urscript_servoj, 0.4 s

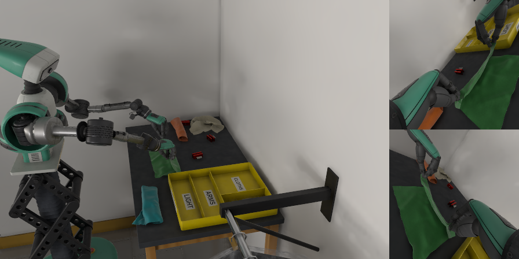R joints 99 28 -128 92 24 -17 86, 560 -6 100, 20 18 -96, 76 60 26, 0, tips 15 42 125, 22 54 126, 4 53 126, -13 47 122, -27 49 109. L joints 24 41 -24 98 52 -50 -8, 560 209 101, 21 -11 -97, -85 47 -24, 0, tips 15 -42 125, 21 -49 125, 4 -50 127, -12 -47 122, -27 -49 109. Torso joints 344. Base. Camera 420 -1562 1069, 16 87 -47, 98 -19 -3
servoj([1.7331, 0.4855, -2.2258, 1.6049, 0.4206, -0.2990, 1.4947]) # right
rq_move(255) # right
set_thumb([0.015, 0.042, 0.125]) # right
set_index([0.022, 0.054, 0.126]) # right
set_middle([0.004, 0.053, 0.126]) # right
set_ring([-0.013, 0.047, 0.122]) # right
set_little([-0.027, 0.049, 0.109]) # right
servoj([0.4135, 0.7142, -0.4126, 1.7080, 0.8998, -0.8736, -0.1313]) # left
rq_move(255) # left
set_thumb([0.015, -0.042, 0.125]) # left
set_index([0.021, -0.049, 0.125]) # left
set_middle([0.004, -0.050, 0.127]) # left
set_ring([-0.012, -0.047, 0.122]) # left
set_little([-0.027, -0.049, 0.109]) # left
set_torso([0.344])
set_base([0.000, 0.000, 0.0000])

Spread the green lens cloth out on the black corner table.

servoj([1.7653, 0.4325, -2.3084, 1.6260, 0.5215, -0.3144, 1.4768]) # right
set_thumb([0.017, 0.062, 0.117]) # right
set_index([0.020, 0.042, 0.121]) # right
set_middle([0.005, 0.046, 0.123]) # right
set_ring([-0.013, 0.048, 0.122]) # right
servoj([0.3821, 0.7407, -0.4400, 1.7312, 0.9194, -0.9127, -0.1551]) # left
set_thumb([0.017, -0.063, 0.117]) # left
set_index([0.020, -0.038, 0.120]) # left
set_middle([0.005, -0.041, 0.122]) # left
set_little([-0.027, -0.050, 0.109]) # left
